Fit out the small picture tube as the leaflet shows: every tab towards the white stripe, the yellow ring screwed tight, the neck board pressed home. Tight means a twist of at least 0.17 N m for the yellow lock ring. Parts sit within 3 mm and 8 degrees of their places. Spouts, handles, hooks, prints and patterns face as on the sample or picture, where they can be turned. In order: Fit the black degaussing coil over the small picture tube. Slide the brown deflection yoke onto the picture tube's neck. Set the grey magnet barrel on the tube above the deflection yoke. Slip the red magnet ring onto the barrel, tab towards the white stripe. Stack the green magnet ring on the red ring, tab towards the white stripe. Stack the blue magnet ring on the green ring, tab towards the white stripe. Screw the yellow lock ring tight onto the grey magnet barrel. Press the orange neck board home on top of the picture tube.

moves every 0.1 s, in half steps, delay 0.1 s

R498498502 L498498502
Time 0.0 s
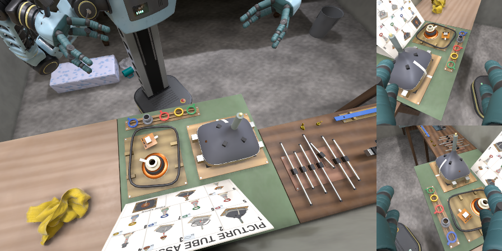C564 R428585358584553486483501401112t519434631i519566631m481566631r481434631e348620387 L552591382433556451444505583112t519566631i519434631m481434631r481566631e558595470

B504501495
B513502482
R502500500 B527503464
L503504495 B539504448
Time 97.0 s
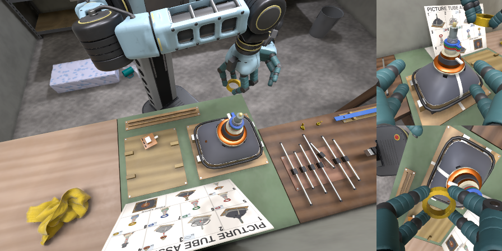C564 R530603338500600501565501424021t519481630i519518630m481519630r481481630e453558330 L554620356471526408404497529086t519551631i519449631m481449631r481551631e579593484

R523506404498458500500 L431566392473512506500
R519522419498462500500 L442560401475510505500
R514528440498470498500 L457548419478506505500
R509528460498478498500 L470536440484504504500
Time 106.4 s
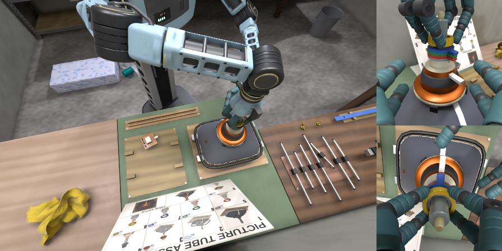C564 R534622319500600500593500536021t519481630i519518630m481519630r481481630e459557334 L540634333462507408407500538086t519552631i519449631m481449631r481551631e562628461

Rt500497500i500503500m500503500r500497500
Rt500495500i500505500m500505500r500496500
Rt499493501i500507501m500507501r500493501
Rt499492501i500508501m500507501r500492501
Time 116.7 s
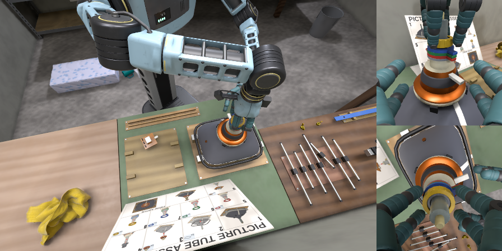C564 R534622318500600501506499600041t518472631i519528631m481528631r481472631e458560332 L540634333462507408407500538086t519552631i519449631m481449631r481551631e562628461

R498500502500352500500
R498500502502352500500
R498498500502352498500e504508499
R496500501502354498500
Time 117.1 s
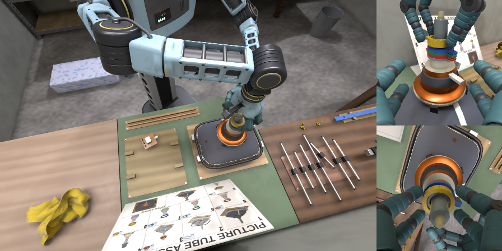C564 R534622318499600501426499567041t518472631i519528631m481528631r481472631e459563331 L540634333462507408407500538086t519552631i519449631m481449631r481551631e562628461

R498498500500354498500
R498498502500354498500
R498498502500352498500
R498498502500352500500
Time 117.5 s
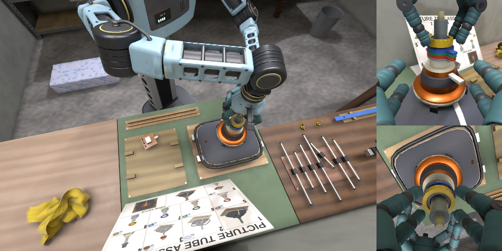C564 R534622318499600501400499505041t518472631i519528631m481528631r481472631e458564331 L540634333462507408407500538086t519552631i519449631m481449631r481551631e562628461

R498500502500352500500
R496500501500352500500
R498500502500352498500
R498498500500354498500
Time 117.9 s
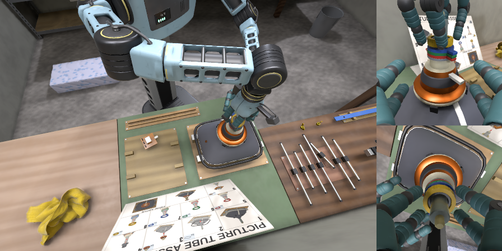C564 R534622318499600500426499433041t518472631i519528631m481528631r481472631e458566331 L540634333462507408407500538086t519552631i519449631m481449631r481551631e562628461

R498498502502354498500
R496500503500354500500e502504500
R498500502500352500500
R498498502500352500500
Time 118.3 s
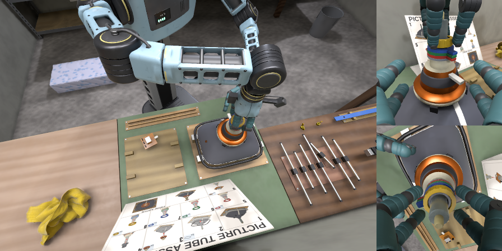C564 R534622318500600500495500400041t518472631i519528631m481528631r481472631e458567330 L540634333462507408407500538086t519552631i519449631m481449631r481551631e562628461

R498498502502352500500
R498498500502352500500t500505499i500493499m500493499r500507499
R498500500500360500500t500502500i500498500m500498500r500502500
R498500500500396498500t500507499i500491498m500490498r500510498
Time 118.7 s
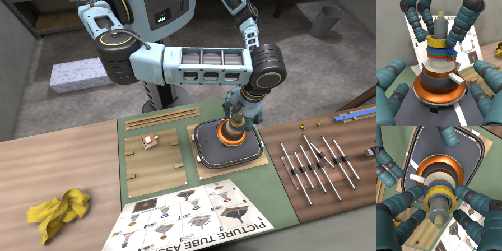C564 R534622318500600500568500426036t518474631i519526631m481526631r481475631e458568330 L540634333462507408407500538086t519552631i519449631m481449631r481551631e562628461

Rt500499500i500501500m500501500r500498500
Ri500502501m500502501
R498498502500492500500t500504501i500498501m500497501r500503501
Rt500504501m500497501r500503501
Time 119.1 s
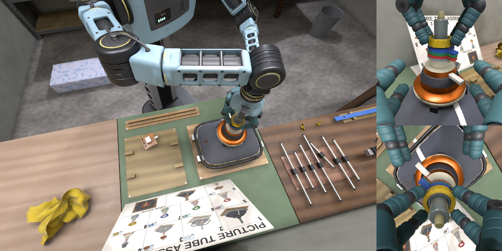C564 R534622318500600500589500454034t518475631i519525631m481524631r481475630e457569330 L540634333462507408407500538086t519552631i519449631m481449631r481551631e562628461

Rt500504500m500495500r500504500
Ri500499500m500499500r500501500
Rt500508497i500490497m500489497r500510497
Rt500514495i500481493m500480492r500520493
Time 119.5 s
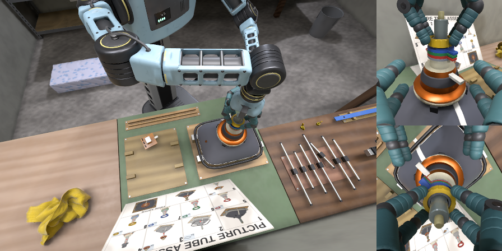C564 R534622318500600500589500455027t518479631i519522631m481521631r481479631e458569330 L540634333462507408407500538086t519552631i519449631m481449631r481551631e562628461

Rt500518493i500475489m500474488r500525489
Rt500516494m500475489
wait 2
R496504503t500517493i500473487m500472486r500526487
R496508503t499518493i500472487r500527487
R498510502
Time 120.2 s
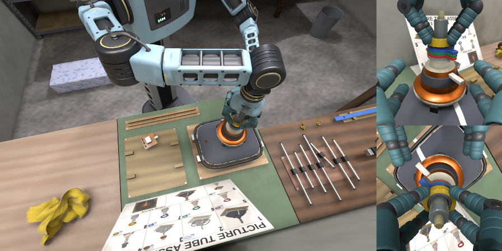C564 R534622318500600500589500455022t519482630i519519630m481518630r481482630e457569330 L540634333462507408407500538086t519552631i519449631m481449631r481551631e562628461

R498510500500508500500m500472486r500527486
R498510500500546500500
R498510500500590500500
R498510500500626500500r500527487
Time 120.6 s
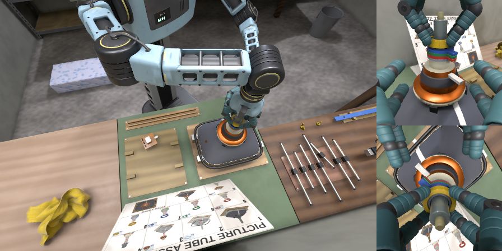C564 R534622319500600500587500450021t519482630i519519630m481518630r481482630e458569330 L540633333462507408407500538086t519552631i519449631m481449631r481551631e562628461

R498510500500644500500e502496502
R498510500502652500500e506490503
R498510500502654500500e506490503
R498510500502654500500
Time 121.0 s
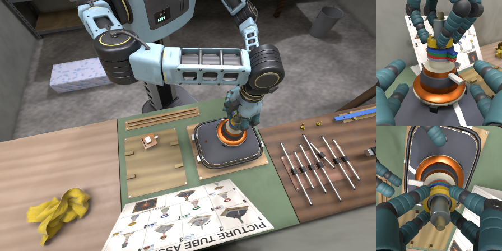C564 R534622319501600500525500403021t519482630i519519630m481518630r481482630e458567330 L540633333462507408407500538086t519552631i519449631m481449631r481551631e562628461

R498510500500654500500
R498510498500656502500
R498510498500656502500
R498510498500656500500
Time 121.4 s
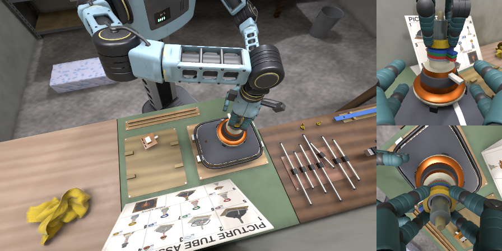C564 R534622319500600500455500411021t519482630i519519630m481518630r481482630e458566330 L540633333462507408407500538086t519552631i519449631m481449631r481551631e562628461

R498510498500656500500
R496510499500656500500
R496510499500654500500
R496510501500654500500
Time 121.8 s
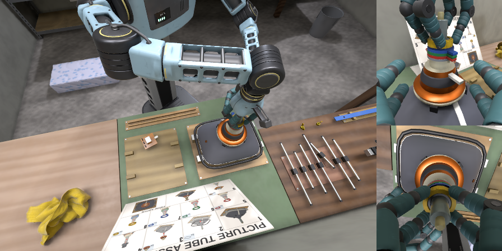C564 R534622319500600500404500472021t519482630i519519630m481518630r481482630e458565331 L540633333462507408407500538086t519552631i519449631m481449631r481551631e562628461

R496510501500654500500e505490503
R496510501502656500500e507486505
R496510501502656500500e505492503
R496510501502656500500e503492504
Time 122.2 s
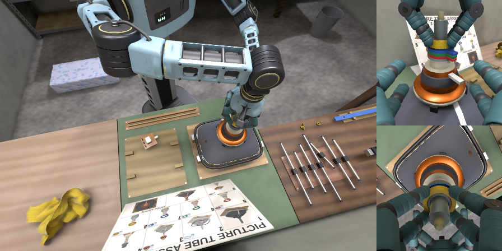C564 R534622319500600500420500560021t519482630i519519630m481518630r481482630e458563331 L540633333462507408407500538086t519552631i519449631m481449631r481551631e562628461

R496510501500656502500
R496510501500656502500
R496510501500656502500
R496510501500654500500
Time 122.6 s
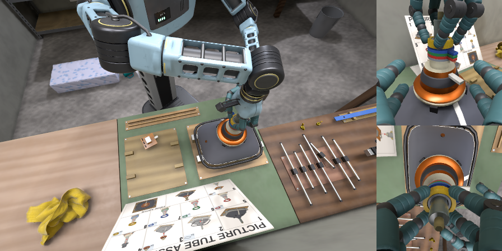C564 R534623319500600500479500598021t519482630i519519630m481518630r481482630e458562332 L540633333462507408407500538086t519552631i519449631m481449631r481551631e562628461

R496510501500654500500
R498510500502654500500
R498510500502650502500
R498510500502630502500
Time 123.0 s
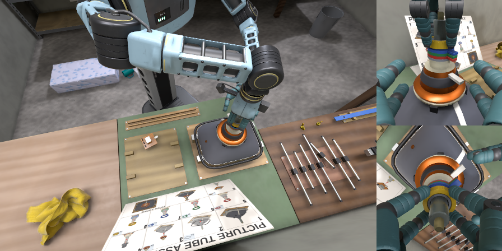C564 R534623318501600500557500582021t519482630i519519630m481518630r481482630e458560332 L540633333462507408407500538086t519552631i519449631m481449631r481551631e562628461

R498508500500600502500
R498502500500552500500
R498496500500514500500t499513495i501478491m501478490r501521491
R498496500500494500500t500505499i500492498m500492498r500507498
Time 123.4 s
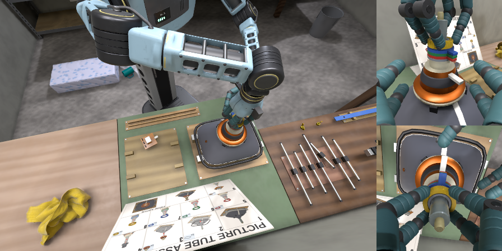C564 R534623318500600500593500537021t519482630i519519630m481518630r481482630e459559333 L540633333462507408407500538086t519552631i519449631m481449631r481551631e562628461

Rt500499500i500501500m500501500r500499500
R496496503t500497500i500503500m500503500r500497500
Rt500496500i500505500m500504500r500496500
Rt500493500i500507500m500507500r500492500
